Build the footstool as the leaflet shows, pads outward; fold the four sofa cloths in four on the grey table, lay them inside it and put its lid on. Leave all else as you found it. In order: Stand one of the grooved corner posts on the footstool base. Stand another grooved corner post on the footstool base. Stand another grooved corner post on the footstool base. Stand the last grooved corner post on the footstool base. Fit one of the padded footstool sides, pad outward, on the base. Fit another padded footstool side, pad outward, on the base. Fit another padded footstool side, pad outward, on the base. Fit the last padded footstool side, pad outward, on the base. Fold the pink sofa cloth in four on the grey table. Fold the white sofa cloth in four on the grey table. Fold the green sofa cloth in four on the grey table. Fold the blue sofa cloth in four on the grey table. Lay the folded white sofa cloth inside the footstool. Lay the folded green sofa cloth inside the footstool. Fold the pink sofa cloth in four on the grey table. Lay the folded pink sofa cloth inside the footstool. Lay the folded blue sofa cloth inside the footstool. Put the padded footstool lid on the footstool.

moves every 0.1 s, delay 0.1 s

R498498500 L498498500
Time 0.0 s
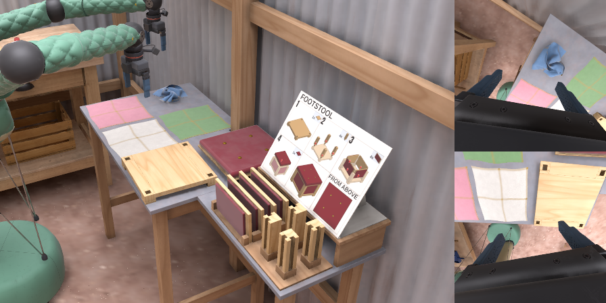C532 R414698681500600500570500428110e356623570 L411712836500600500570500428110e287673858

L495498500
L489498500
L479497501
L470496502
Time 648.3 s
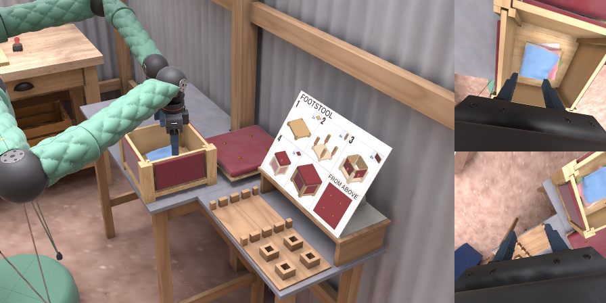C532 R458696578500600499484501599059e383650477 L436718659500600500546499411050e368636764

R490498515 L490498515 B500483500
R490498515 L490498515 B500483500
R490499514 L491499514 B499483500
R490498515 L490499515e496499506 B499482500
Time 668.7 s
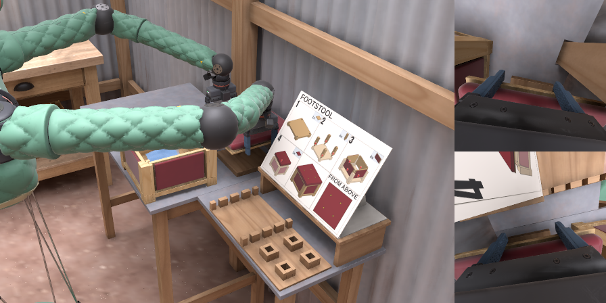C532 R528731637503600494412500452098e486643523 L491731703499600501588500548100e371642733

R490472506 L499471489
R487476504 L496475487
R482482501 L492481485
R478487498 L487486482
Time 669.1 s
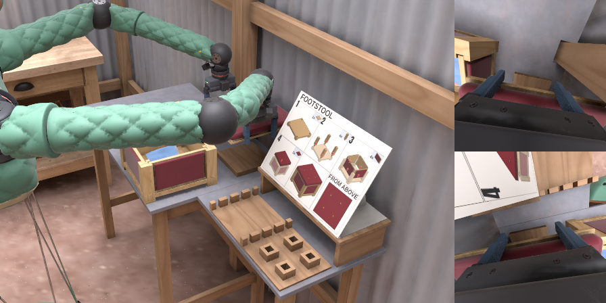C532 R526721636503600494412500452098e485639519 L489722702499600501588500548100e368638735

R474491496 L483490480
R472494495 L480493479
R470496494 L479495478
R468497494501501500500 L479495479499501499500
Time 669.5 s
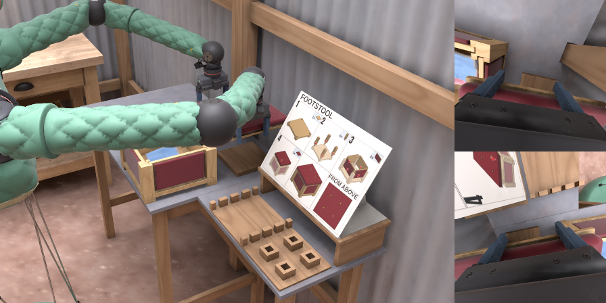C532 R517719631503600494412500452098e485637512 L481720697499600501587500548100e363636739

R469497494 L480495479
R469497494 L479495479
R470497495 L478496480
R469497497 L477496481
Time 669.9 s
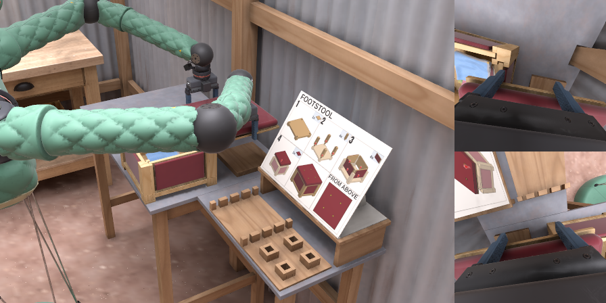C532 R507720626503600494412500453098e485637505 L471720692499600502588500547100e357635742

R469497498 L478496484498501499500
R467496499500501500500 L477496485
R467496500 L476496486
R467497500 L475497486
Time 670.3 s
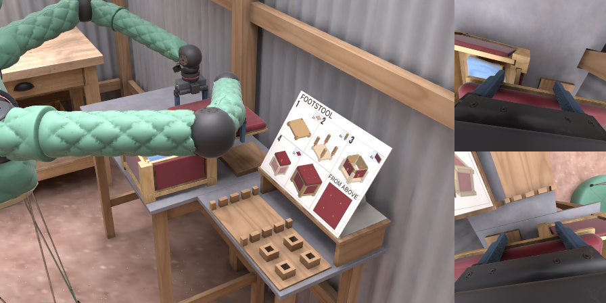C532 R496720622503600493412500453098e484637501 L460720688499600502588500547100e350635746

R468498501 L476496486
R469498501 L476496486
R468498500 L475496486
R467498500501501500500 L477497487498501499500
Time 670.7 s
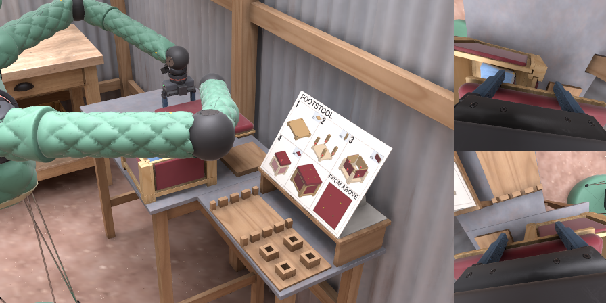C532 R484720619503600493412500453098e484638499 L449721686499600502588500547100e343636749

R467498500 L477497487
R469498500 L476497487
R469497500 L475497487
R469497500 L475497487
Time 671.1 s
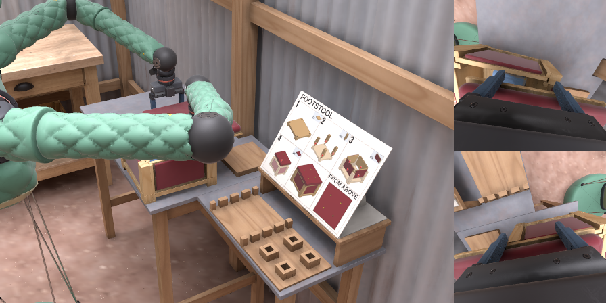C532 R473720617503600494411500454098e483638497 L438721684500600502589500546100e335637752

R469498500 L476497487
R469498500 L476497487
R469498499501501500500 L477497488498501499500
R471498500 L480497488
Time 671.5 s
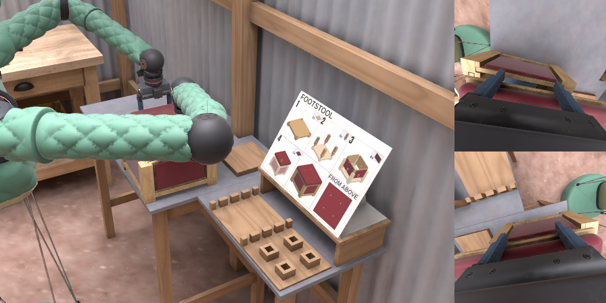C532 R461721615503600493411499454098e483639497 L427722681500600502589500546100e328638755

R475498501 L482497488
R481498502 L487497489
R486498503 L492497490
R490497504 L496496491
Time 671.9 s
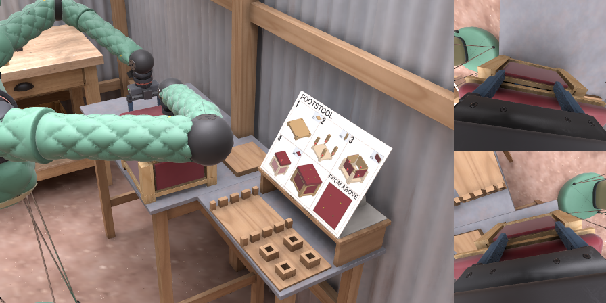C532 R453721613503600493411499455098e484640497 L419722680500600501589500545100e323638756

hold
hold
hold
R496498505 L502497492
R497500504 L502499492
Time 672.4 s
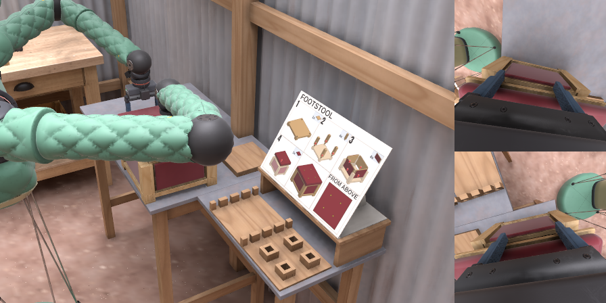C532 R452721613502600493411499455098e484640497 L418722680499600501589500545100e323639756

R497501504 L503500492
R497502504 L504501493499501499500
R497503505 L503502493
R497503505 L502502493
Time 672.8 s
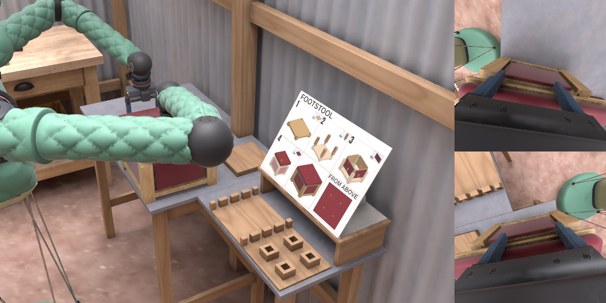C532 R453724612502600493411499455098e484641497 L419724680499600501589500545100e324639756

R496502505 L502502493
R496502504 L502502493
R496503505 L502502492
R496503505 L502501492
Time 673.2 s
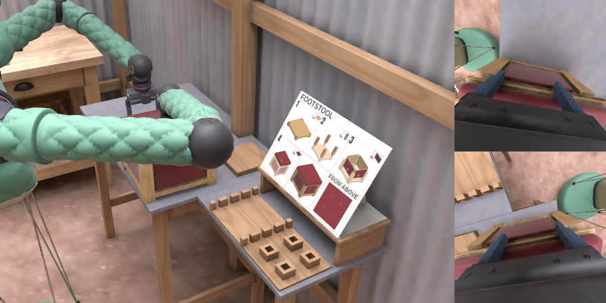C532 R453726612502600493411499455098e484642497 L419727679499600501589500545100e324641756

R499499499500500500500 L499499499500500500500
hold
hold
hold
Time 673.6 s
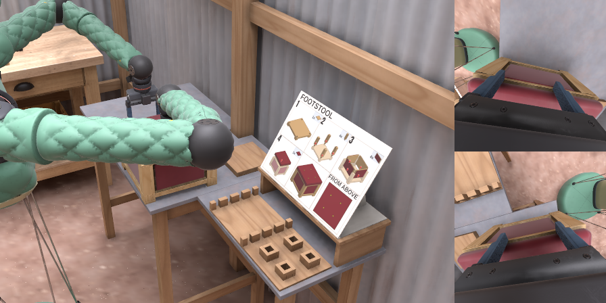C532 R452726612502600493411499455098e484642497 L419727679499600502589500545100e324641756

hold
R500498499 L500498500
R500496499501500500500 L500495500
R500493499502500500500 L499492500
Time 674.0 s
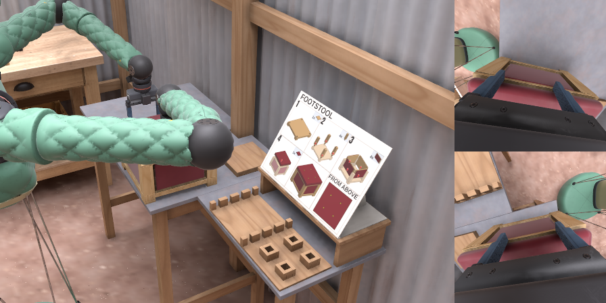C532 R453726612502600494411499455098e484642497 L419726680499600501589500545100e324641756

R500488498502500501500 L499488500
R501485498503500501500 L499485500499500499500
R501484499504500501500 L500483500
R501486501503500501500 L501484500
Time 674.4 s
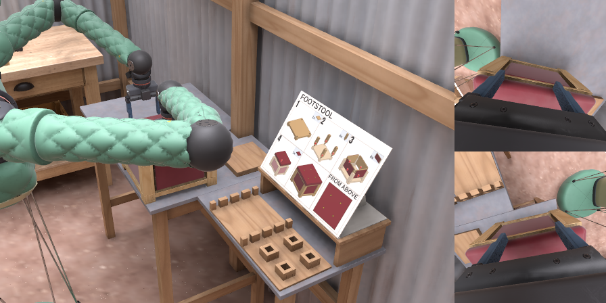C532 R453720612501600498411500455098e483641493 L419721680500600500589500545100e322639757

R501489505502500501500 L504487498
R501493509 L506492497
R501496512 L509495495
R501498513 L512498493
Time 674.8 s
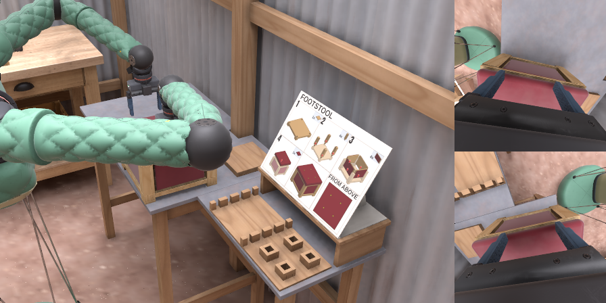C532 R454717616500600500411500455098e483640495 L422717679500600500589500545100e325638756

R500499514 L513498491e521499494
R500499514 L512498491e520499494
R499501512 L510500492e517501495
R500503509e502502514 L508504494
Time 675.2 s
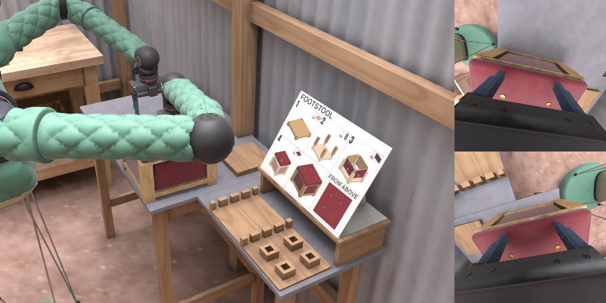C532 R454718622500600500411500455098e484641501 L427718676500600500589500545100e331637754

R500505504 L504505497
R499504501 L500504498
L499503499
L499500499
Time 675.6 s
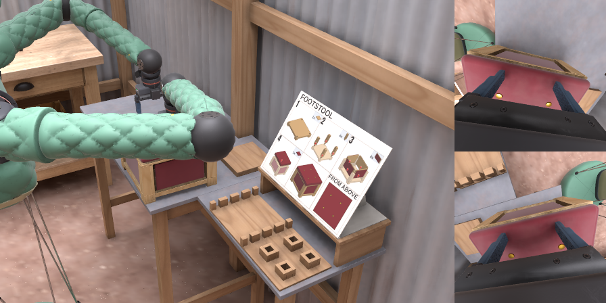C532 R455720623500600500411500455098e485641503 L428720675500600500589500545100e333638753

R499499499
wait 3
R499499499
L500499498
hold
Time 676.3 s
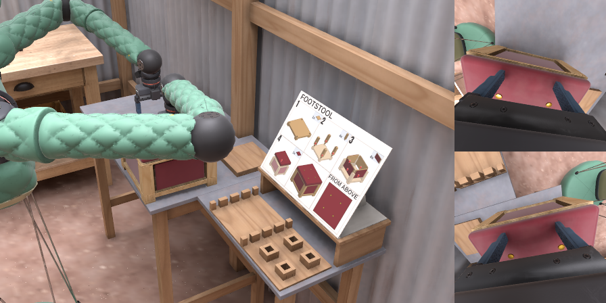C532 R454720623500600500411500455098e485641503 L429720675500600500589500545100e333638753

R499499499
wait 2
R499499499
R499500499 L499500499
R499501499 L499501499
R499502499 L499502499
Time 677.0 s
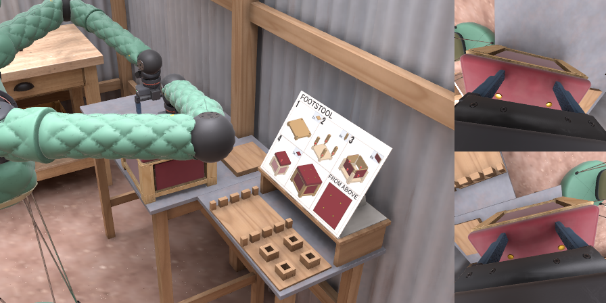C532 R454720623500600500411500455098e485641503 L429721675500600500589500545100e333638753

R499503499 L499502500
R499504499 L499503500
R499505499500500500500 L499504500
R499506499 L499505500
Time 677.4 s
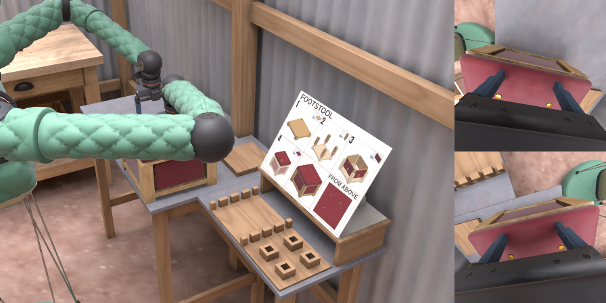C532 R454721623500600500411500455098e485642503 L429721675500600500589500545099e333638753

R499507499 L499506500
R499509499 L499507500
R499510499 L499508500
R500499500 L500499500500500500500
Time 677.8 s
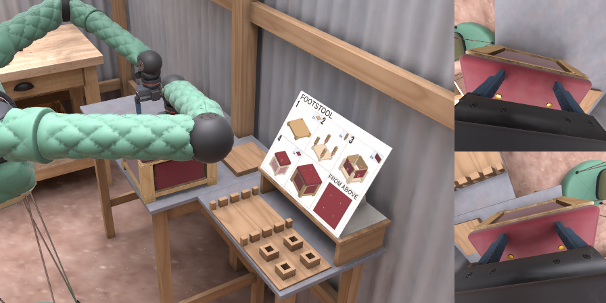C532 R454721623500600500411500455098e485642503 L429721675500600500589500545099e334639753

hold
hold
R498499498500500500503
hold
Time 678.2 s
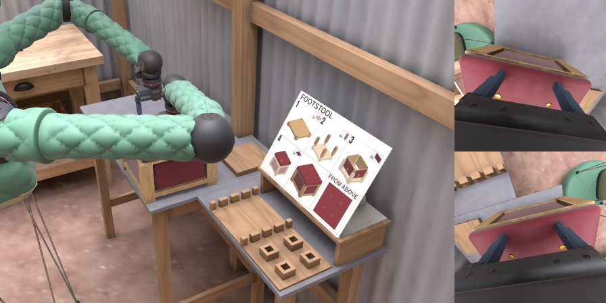C532 R455720623500600500411500455098e485642503 L429721675500600500589500545099e333639753

hold
L498499499
R498495499e501499503 L498495499e504499499
R498489499e501493503 L498489499e504493499
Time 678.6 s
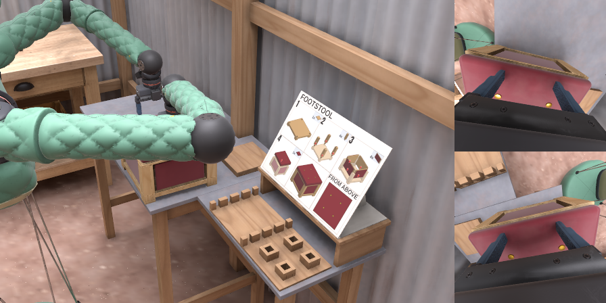C532 R455720623500600500411500455101e485641503 L429721675500600500589500545100e333638753

R499483499e501486503 L499483499e504486499
R499478499e500482503 L499478499e505483499
R499473499e500479503 L499473499e504479499
R499471500e500479503 L499471499e504478499
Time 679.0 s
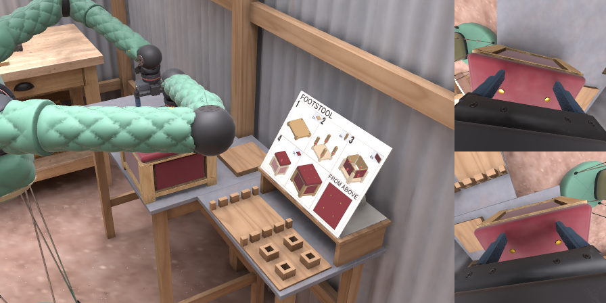C532 R454713623500600500411500455101e484632503 L429713675500600500589500545100e333629753

R499475499e501482503 L499475499e504481499
R499478499e501483503 L499478499e505482499
R500477500e501481503 L500477499e505481499
R499477500e501480504 L500476499e505480499
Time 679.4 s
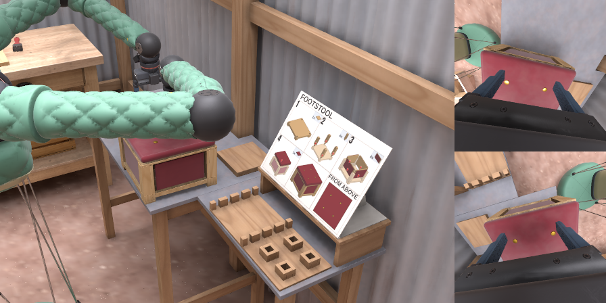C532 R454702623500600500411500455101e484623502 L428702675500600500589500545100e333620753

R499476499e501480503 L499476499e504480499
R499476499e501480503 L499476499e504480499
R499476499e501480503 L499475499e504480499
R499477499e501481504 L499477499e504481499
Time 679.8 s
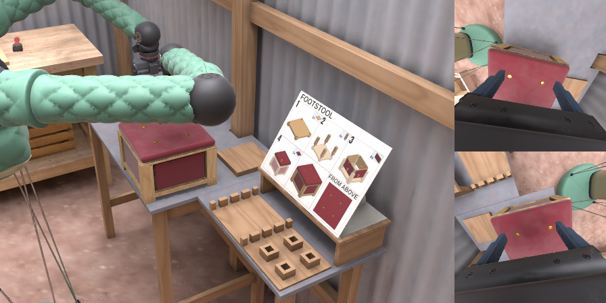C532 R455692623500600500411500455101e484613502 L429692675500600500589500545100e333610753

R499476499e501481503 L499476499e504481499
R499476499e501480503 L499476499e505480499
R499477499e501480504 L499477499e505480499
R499481499e501482504 L499481499e505482499
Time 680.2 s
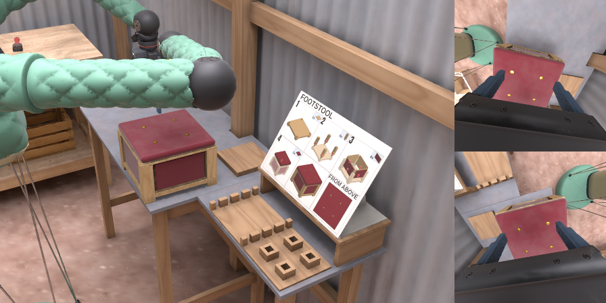C532 R455683623500600500411500455101e484603502 L429683675500600500589500545100e333600753

R499486499e501487504 L499486499e505487499
L499493499e506494498
hold
R499498500
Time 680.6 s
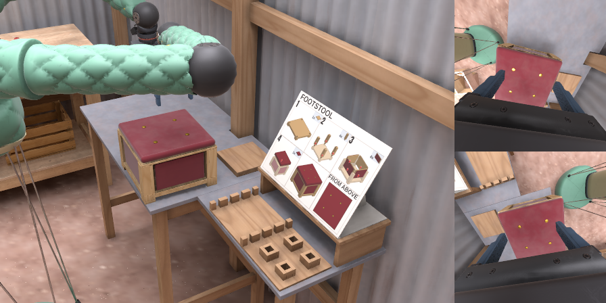C532 R454679623500600500411500455101e485599503 L428679675500600500589500545100e333596753

hold
hold
hold
hold
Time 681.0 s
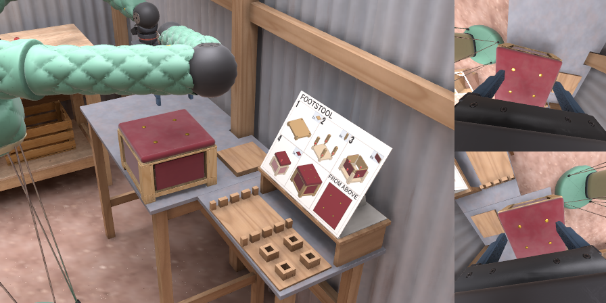C532 R455678623500600500411500455101e485599503 L429679675500600500589500545100e333596753

hold
hold
hold
hold
